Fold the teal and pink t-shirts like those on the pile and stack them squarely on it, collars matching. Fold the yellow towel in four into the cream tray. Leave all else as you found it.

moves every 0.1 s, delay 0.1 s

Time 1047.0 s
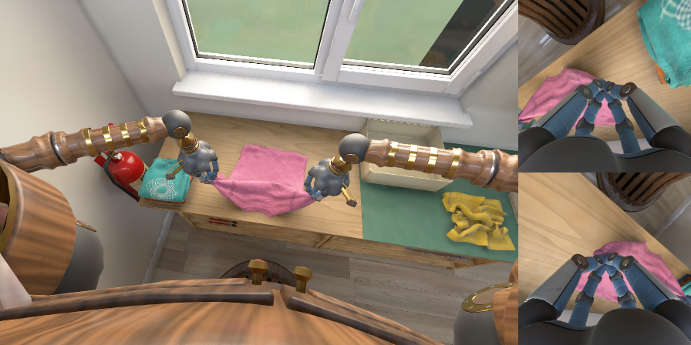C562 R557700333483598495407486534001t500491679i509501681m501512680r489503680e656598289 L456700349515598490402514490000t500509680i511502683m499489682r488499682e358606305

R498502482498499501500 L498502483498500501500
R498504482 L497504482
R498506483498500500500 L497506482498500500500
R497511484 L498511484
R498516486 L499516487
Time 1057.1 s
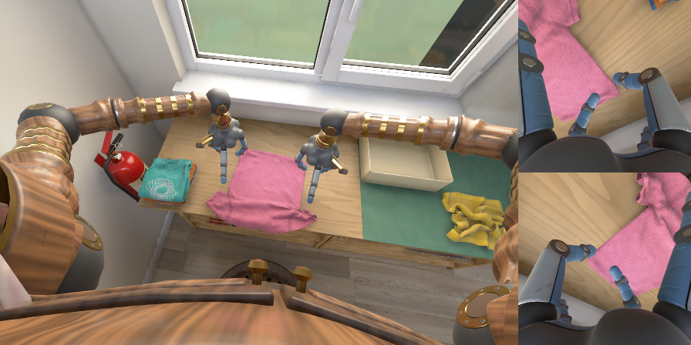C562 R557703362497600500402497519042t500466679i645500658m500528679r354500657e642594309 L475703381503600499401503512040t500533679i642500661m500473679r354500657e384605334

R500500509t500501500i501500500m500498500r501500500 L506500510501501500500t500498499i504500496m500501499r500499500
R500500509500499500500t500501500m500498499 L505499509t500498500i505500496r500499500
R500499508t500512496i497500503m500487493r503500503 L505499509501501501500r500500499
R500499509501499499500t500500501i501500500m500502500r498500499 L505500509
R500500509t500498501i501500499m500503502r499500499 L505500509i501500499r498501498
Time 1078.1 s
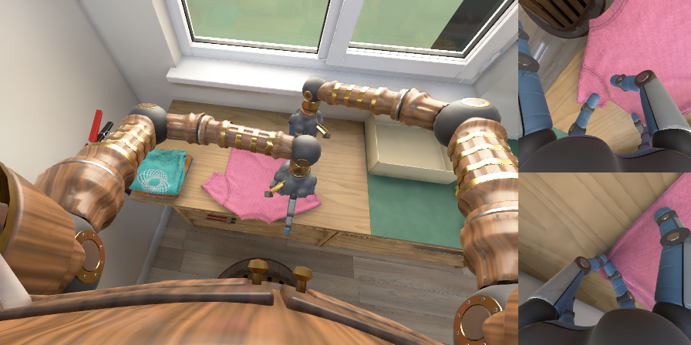C562 R551708400500600500401500516000t500492681i615500677m500510679r385500677e614597328 L538696330499600500401499516036t500528679i646500658m500472679r354500657e437620347

L542509493
L538510498
L532511503
L524510506
L517508506
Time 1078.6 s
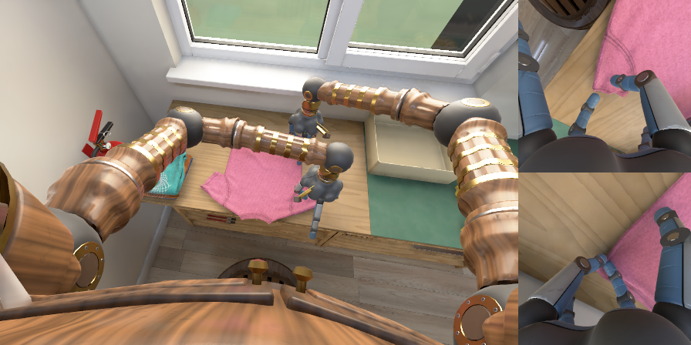C562 R551708400500600500401500516000t500492681i615500677m500510679r385500677e614597328 L556701329498600500401498516036t500528679i646500658m500472679r354500657e454622346

L509504504
hold
hold
hold
hold
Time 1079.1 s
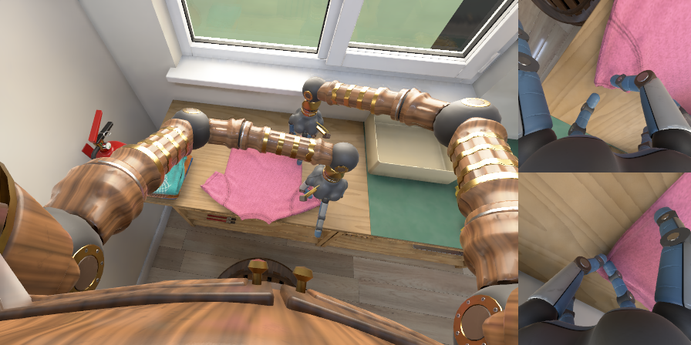C562 R551708400500600500401500516000t500492681i615500677m500510679r385500677e614597328 L560703331499600501401499516036t500528679i646500658m500472679r354500657e458622345

hold
L499502500
L498505500
L498509499
L498512499e500502499
L499513499
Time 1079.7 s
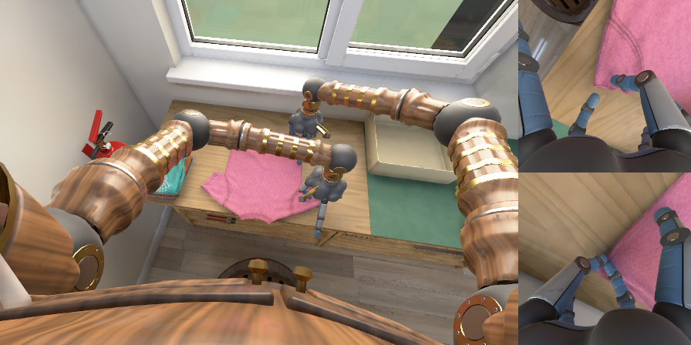C562 R551708400500600500401500516000t500492681i615500677m500510679r385500677e614597328 L560706331499600500401499516036t500528679i646500658m500472679r354500657e458623345

L499512500
L499510499
L499506500
L499503499
hold
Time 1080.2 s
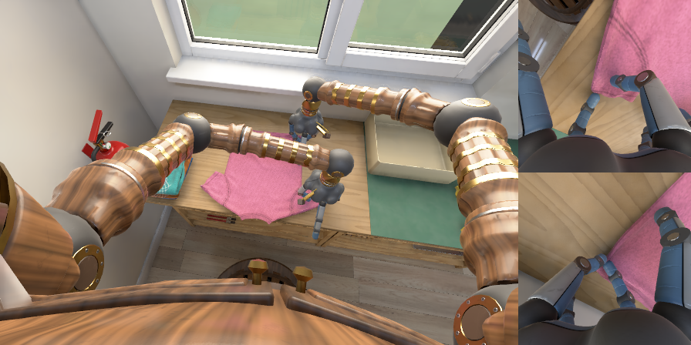C562 R551708400500600500401500516000t500492681i615500677m500510679r385500677e614597328 L560711331499600501401499516035t500528678i646500658m501473678r354500657e458625344

Lt500500501m499499501
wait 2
L498504500t500496500m499504500
L497504500
L496504499t500496500m500504500
L496503499t500497501m500503501
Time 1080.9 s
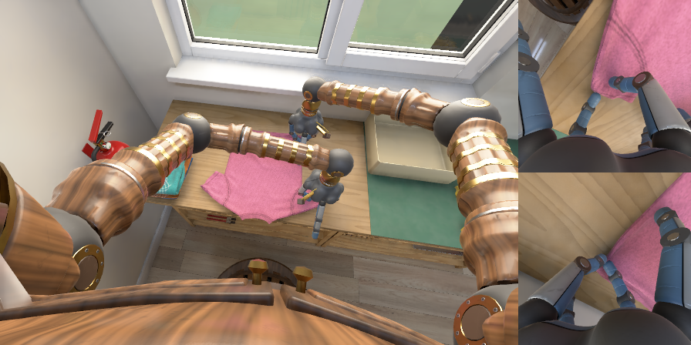C562 R551708400500600500401500516000t500492681i615500677m500510679r385500677e614597328 L559711331499600501401499516026t500523678i646500658m500477678r354500657e458625344

L497503499t500497501m500503501
L497503499t500497501m500503501
L496503499t500497501m500504501
L496503499t500497501m500504501
L497504499t500497501m500504501
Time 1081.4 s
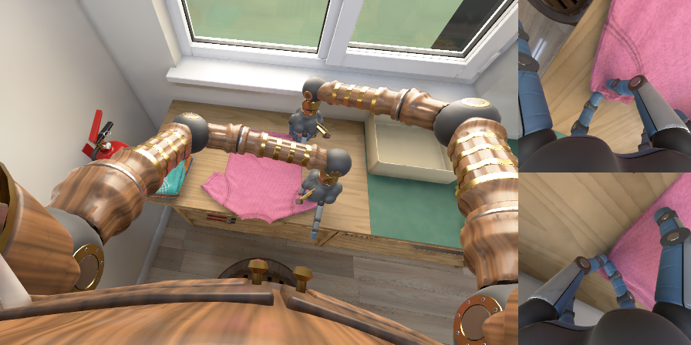C562 R551708400500600500401500516000t500492681i615500677m500510679r385500677e614597328 L558711332499600501401499516014t500516678i646500658m500483678r354500657e457625344

L497504499t500496501m500504501
L496504499t500501501m500504501
Lm500504500
L497504499t500501501m500501500
Lt500491495i498500502m500512492r503500503
